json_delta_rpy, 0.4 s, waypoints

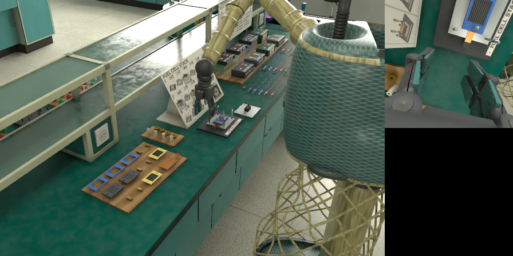R 558 -257 952, -1 -1 -100, -95 30 0, 60. Base. Camera 233 1411 1934, 19 -82 -53, -97 -22 0

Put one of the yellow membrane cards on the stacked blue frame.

{"arm": {"position": {"x": 82.5, "y": 120.5, "z": 0.6}, "rotation": {"roll": 0.4, "pitch": -0.5, "yaw": -1.1}}, "base": {"forward": -0.1, "left": 0.0, "turn_left": 0.0}}
